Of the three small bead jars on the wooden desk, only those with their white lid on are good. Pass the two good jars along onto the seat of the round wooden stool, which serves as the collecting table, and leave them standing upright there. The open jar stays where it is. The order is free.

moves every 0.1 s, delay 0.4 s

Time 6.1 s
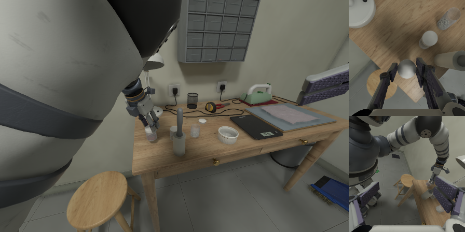C529 R541520271410542515499464593120e612514201 L473572354517595528586500448045e489492281

hold
L500504500
hold
hold
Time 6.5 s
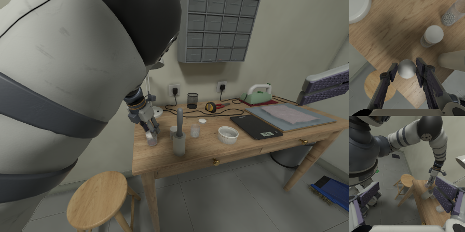C529 R541520271410542515499464593120e612514201 L473580354517595528586500448045e489494284

hold
L500500500
L500505500
L500511500
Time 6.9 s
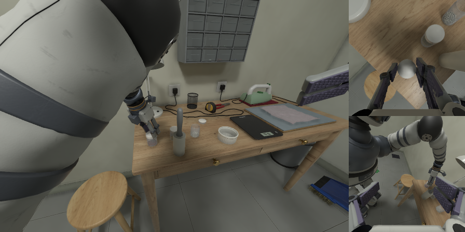C529 R541520271410542515499464593120e612515201 L472580354517595528586500448048e489495284

L500518500
L500520500
L500519499
L500514499
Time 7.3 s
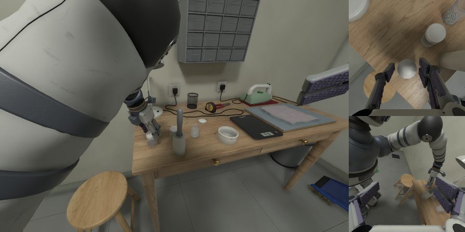C529 R541520271410542515499464593120e612514201 L473581354517595528586500448059e489495285

L500506500
hold
hold
L500500500500500500483
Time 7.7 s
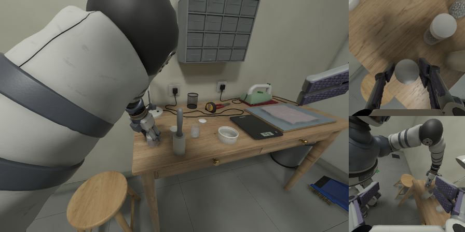C529 R541520271410542515499464593120e612514201 L473590354517595528586500448059e488498288

hold
hold
hold
hold
L500500500500500500496
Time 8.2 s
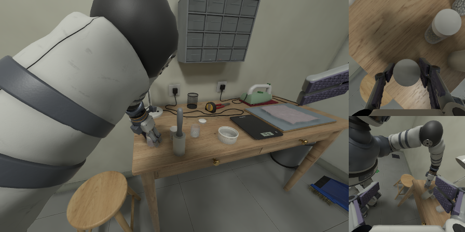C529 R541520271410542515499464593120e612514201 L473591354517595528586500448059e488498288

L500497500
L500491500
L500482500
L500473500
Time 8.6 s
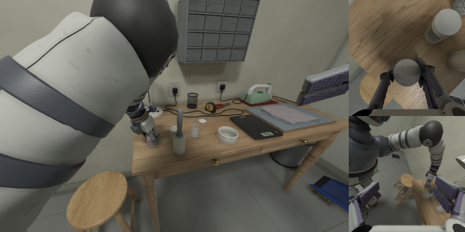C529 R541520271410542515499464593120e612514201 L473591354517595528586500448044e488498288

L500468500
L500468500
L500473500
L500480501
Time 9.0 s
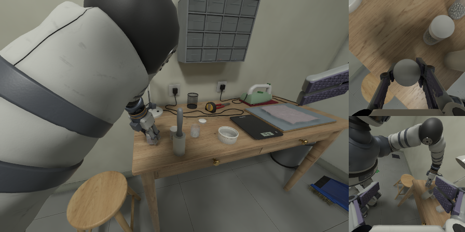C529 R541520271410542515499464593120e612514201 L473584354517595528586500448044e489496285

L500488501
hold
hold
hold
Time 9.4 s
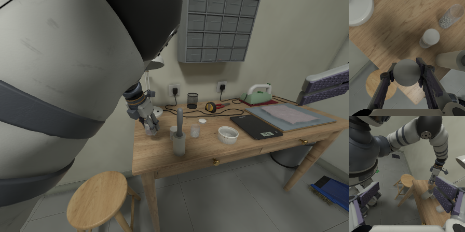C529 R541520271410542515499464593120e612514201 L473573354517595528586500448044e489493282

L493503499501499500500
L483505499501497500500
L471508498500494500500
L462511497499491500500
L454514496500489500500
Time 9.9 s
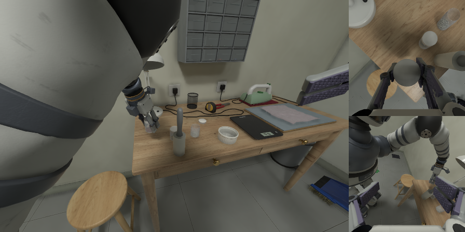C529 R541520271410542515499464593120e612514201 L473571354517595528586500448044e489492281

L449515496500488500500
L448517496500488501500
L449520497500488501500e479507522
L450522497500488501500e481513524
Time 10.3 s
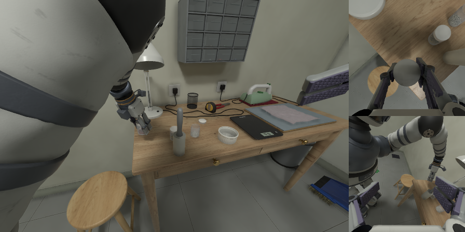C529 R541520271410542515499464593120e612514201 L462575354515594529589500455044e484491284

L450524496500488501500e478514524
L453527496500488501500
L455530497500488501500
L457533497500488501500
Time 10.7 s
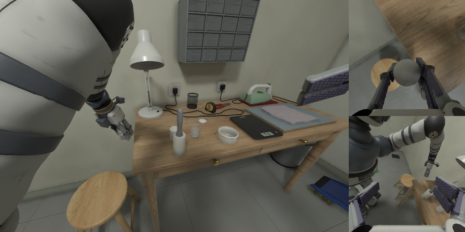C529 R541520271410542515499464593120e612515201 L441582352510594531596499471044e475492293

L459536498501488501500
L462539498501488501500
L465542498501488501500
L469545498500488500500
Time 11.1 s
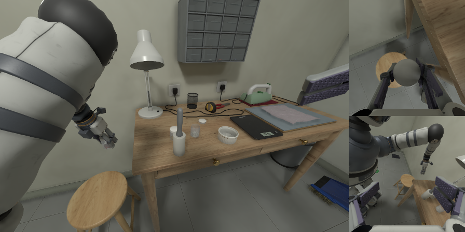C529 R541520271410542515499464593120e612514201 L421593351505595532599499487044e463498303

L472547498500488500500
L477548499501488501500
L480551499501488501500
L484552499501488500500
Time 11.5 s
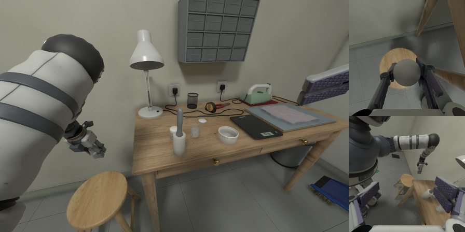C529 R541520271410542515499464593120e612514201 L405609350499595533600500504044e450508311

L487553499501489500500e481542504
L491553500501491500500
L493553500500493500500
L497549500500495500500
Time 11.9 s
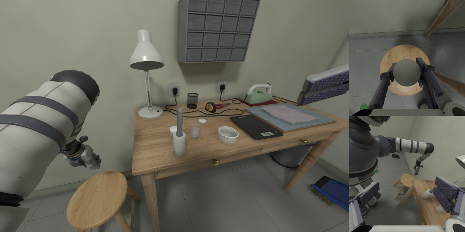C529 R541520271410542515499464593120e612514201 L394629349493595532598500522044e441524317

L499543501
L501534501
L501524501
L503516501
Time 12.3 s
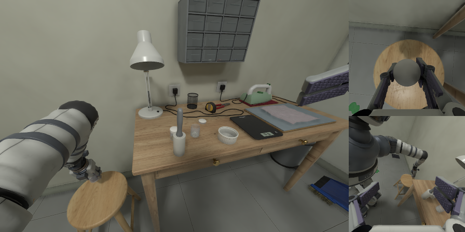C529 R541520271410542515499464593120e613515201 L389655348488595530593501535044e433548317

L502511501
L501507501
hold
L501504500
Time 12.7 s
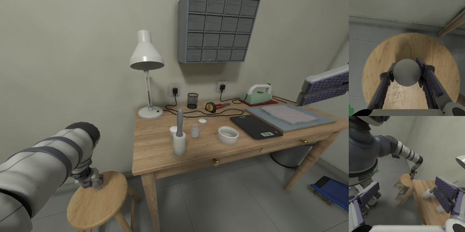C529 R541520271410542515499464593120e613515201 L388667348488595530593501537044e432559315

hold
hold
L501504500500500500526
hold
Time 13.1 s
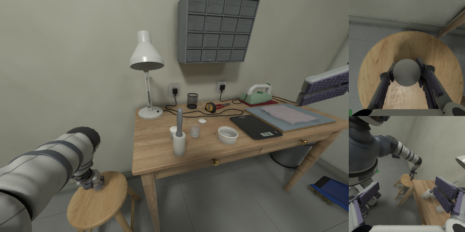C529 R541520271410542515499464593120e612515201 L388669349488594530593500537044e431560315

hold
hold
hold
hold
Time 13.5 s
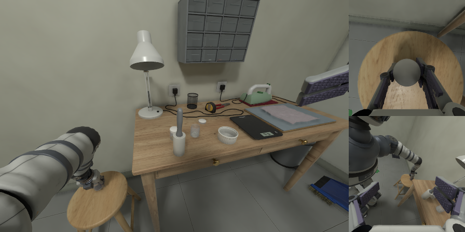C529 R541520271410542515499464593120e612515201 L389669349487594531593500537044e432560315

hold
hold
L500498500
L500489500
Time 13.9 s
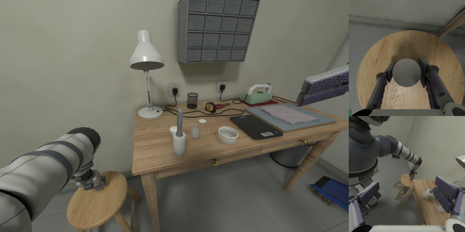C529 R541520271410542515499464593120e613515201 L389670348488594530593500537066e432560314

L500478500
L500466500
L500456501500501500500e503456507
L503448501500503499500
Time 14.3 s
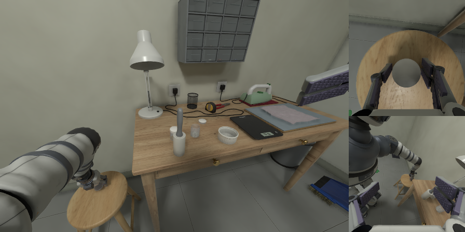C529 R541520271410542515499464593120e613515201 L389670348488594530593500537070e432560314

L505444500501506499500
L508443501502511499500
L511445501503516499500
L515448502503519498500
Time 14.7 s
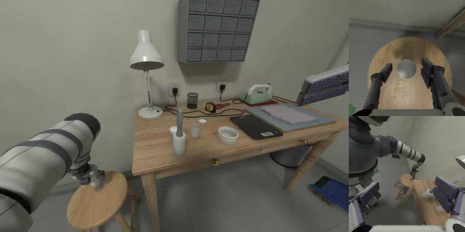C529 R541520271410542515499464593120e612514201 L389656349488594531593500536070e433547317

L518450503503520498491e508459490
L522452503504520498500
L526454504504520498500
L530455504504520498500
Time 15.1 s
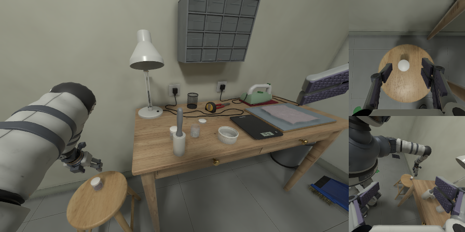C529 R541520271410542515499464593120e612514201 L392632349494593535598498522070e437527317

L534458505503520498500
L538461505503520497500
L541464505503521497500
L543468505504520498500e526486489
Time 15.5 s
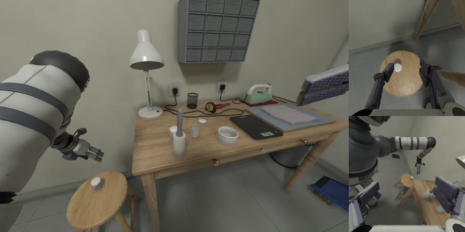C529 R541520271410542515499464593120e612514201 L401612350507591541600495494061e441511312

L546471505504521498500e529489489
L549475505504521498500e531495491
L550478505504520497500e530498492
L552481506504520497500
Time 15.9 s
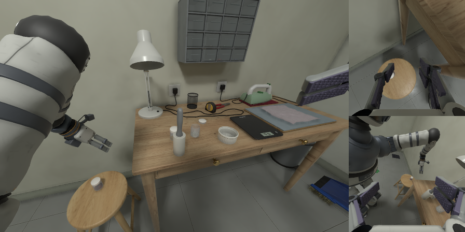C529 R541520271410542515499464593120e612515201 L416596352521589541594494466061e449500306

L553484506504521497500
L554487506504521497500
L553488505504520497500
L555490505504520498500
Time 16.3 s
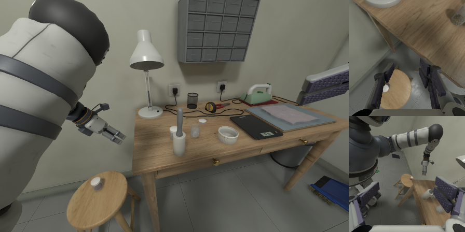C529 R541520271410542515499464593120e612514201 L435585354534586539580495441061e463497302

L555492506504520498500
L554493506503517498500
L552494505502512498500
L543495504501507498500
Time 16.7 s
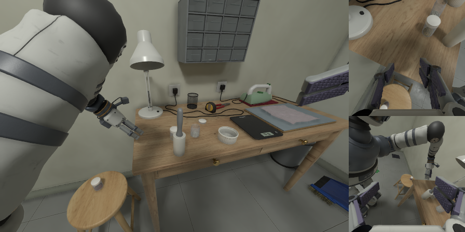C529 R541520271410542515499464593120e612515201 L457579356547582532560497420061e471496298

L532496503501504499500e508500494
L519497503e503498495
L510498501
hold
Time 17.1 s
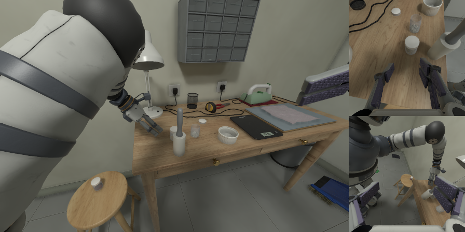C529 R541520271410542515499464593120e613515201 L479576358555580523539500408061e479497295

L501500500
hold
hold
L504506502
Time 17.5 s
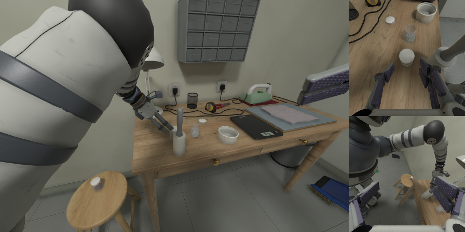C529 R541520271410542515499464593120e612514201 L489574359556580522536500407061e481496293

L509513504
L515521506
L519526507
L519527508
L516523507500499500491
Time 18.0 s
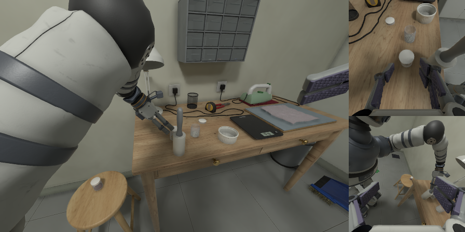C529 R541520271410542515499464593120e612514201 L489575359556580522536500407061e481497293

L512517504
L508511503
L504506502
hold
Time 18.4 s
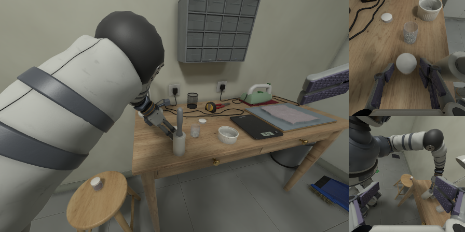C529 R541520271410542515499464593120e612514201 L496585362556580521536500407061e484503296

hold
L500500499500500500490
hold
L500500500
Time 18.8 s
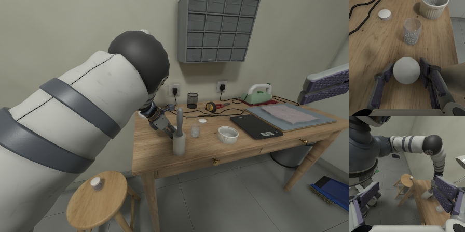C529 R541520271410542515499464593120e612514201 L500590364556580522537500407058e485507298

L500500500500500500496
L500499500
L500492500
L500482500
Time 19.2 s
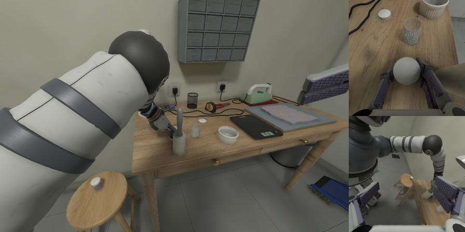C529 R541520271410542515499464593120e612514201 L500590364556580522537500407045e485507298

L500470500
L500464500
L500468501
L500477500
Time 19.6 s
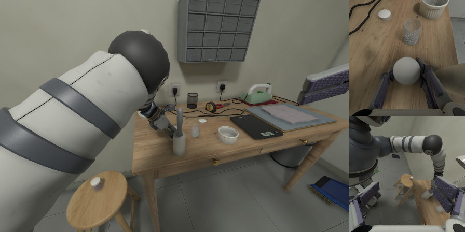C529 R541520271410542515499464593120e612514201 L500588364556580522537500407044e485505296

L500488500
hold
hold
hold
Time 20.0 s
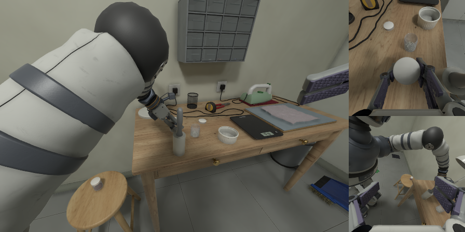C529 R541520271410542515499464593120e612514201 L500575364556580522537500407044e485500293

hold
L493499498500498500500
L483499495500495500500
L471498491500491500500
L462497488500488500500
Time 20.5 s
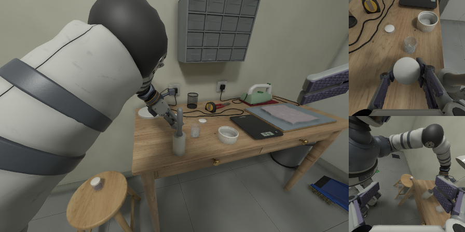C529 R541520271410542515499464593120e612514201 L500573364556580522537500407044e485499292

L454498486500485500500
L449500484499484501500
L446503484499483501500
L446505483499483500500
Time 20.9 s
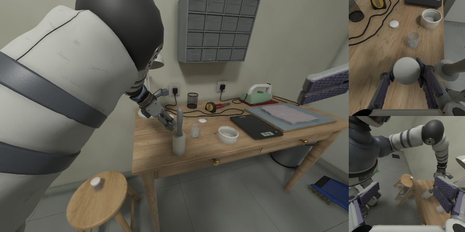C529 R541520271410542515499464593120e612514201 L491573361554579527545500411044e484497291

L448507484499483500500
L447510483499482501500e493502508
L447513484500482501500e500512514
L449516485500483501500e497516519
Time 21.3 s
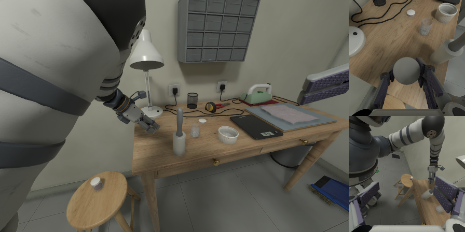C529 R541520271410542515499464593120e612514201 L471573355547579539564500423044e480491288

L450520485499483501500e489516521
L451523485500482501500e488522525
L452528485500482501500e485525527
L455531486500482501500
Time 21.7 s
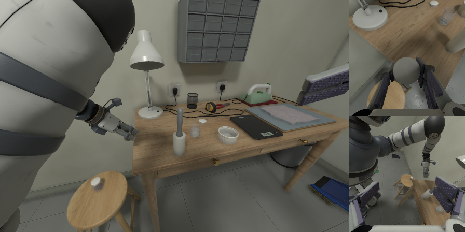C529 R541520271410542515499464593120e612514201 L449578348536579549581500442044e476491291

L458536487499482501500
L460539488500482501500
L465542489500482501500
L469545490500482500500
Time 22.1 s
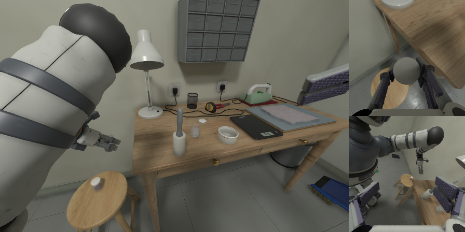C529 R541520271410542515499464593120e612514201 L429588342523579556593500463044e470499301

L473547491500483500500
Re500500501 L475549492500483500500e478538514
L479551493499482501500e482538510
L483553494499482501500
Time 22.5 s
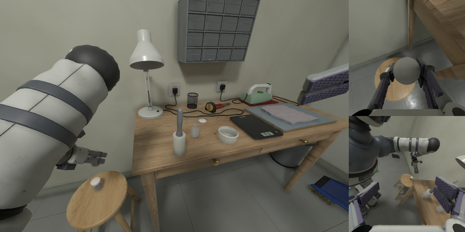C529 R541520271410542515499464593120e612514201 L413604337507580560599500488044e459510311

L486554494499483500500
L489554495500484500500
L492555497500487500500e492544499
L495554498500490500500e492543496
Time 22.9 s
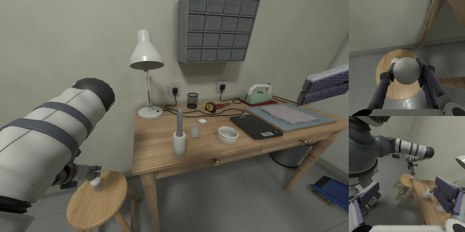C529 R541520271410542515499464593120e613515201 L404625334492580560599500513044e450526317

L497550498e493541494
L499546498499497499500
L501535499
L501524500500500500500
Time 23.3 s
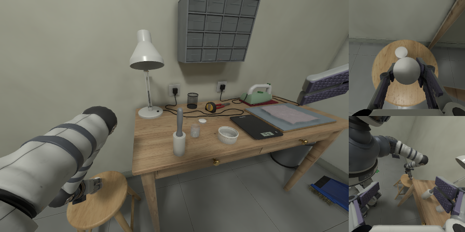C529 R541520271410542515499464593120e612515201 L399648333480579558595500533044e446545319

L501517500
L501512500
hold
hold
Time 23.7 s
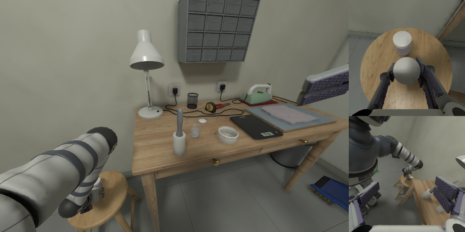C529 R541520271410542515499464593120e613515201 L398665332478580556593500537044e444561316

hold
L500502500500500500525
hold
hold
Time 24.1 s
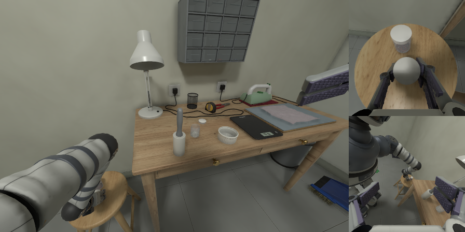C529 R541520271410542515499464593120e612515201 L398668332478579557593500536044e444566314

hold
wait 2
L501499500
L501493499
L502485496
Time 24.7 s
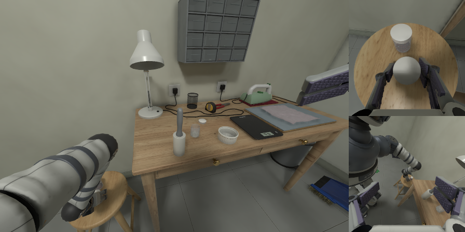C529 R541520271410542515499464593120e613515201 L398669332478580556593500536068e444566314

L503476493e501478507
L504469491
L504461488
L505458487
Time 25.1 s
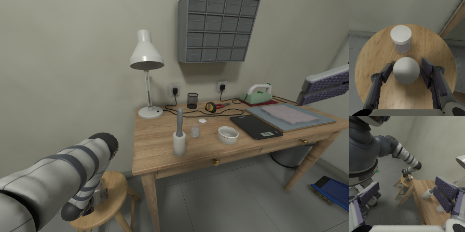C529 R541520271410542515499464593120e613515201 L399667332478579557593500536070e444565314

L505460488e505467505
L504466490500500500500e503471503
L503476492
L502484495
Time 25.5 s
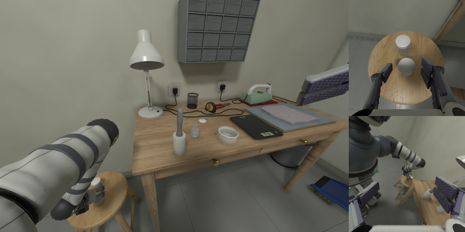C529 R541520271410542515499464593120e612515201 L401651326478580556593500536070e447551318

L501491498
hold
hold
hold
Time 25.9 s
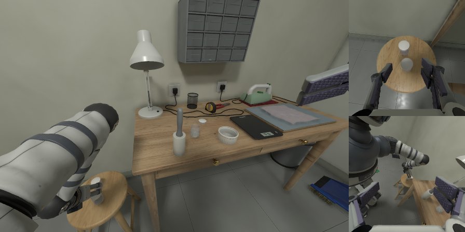C529 R541520271410542515499464593120e612515201 L402640323478580556593500536070e448542319

hold
hold
hold
hold
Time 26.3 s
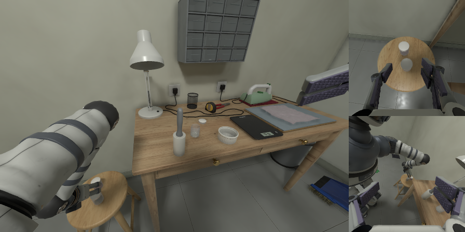C529 R541520271410542515499464593120e613515201 L402639323478580556593500536070e448541319

hold
hold
hold
hold
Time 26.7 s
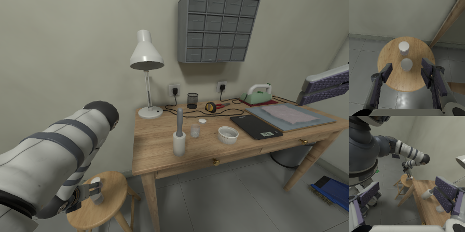C529 R541520271410542515499464593120e613515201 L402639323478580556593500536070e448542319

hold
hold
hold
hold
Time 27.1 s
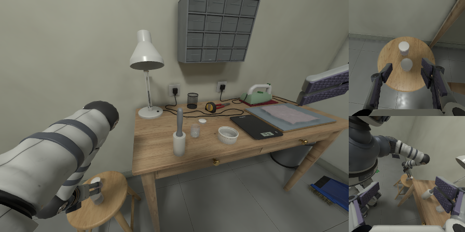C529 R541520271410542515499464593120e613515201 L402639323478580556593500536070e448542319

done
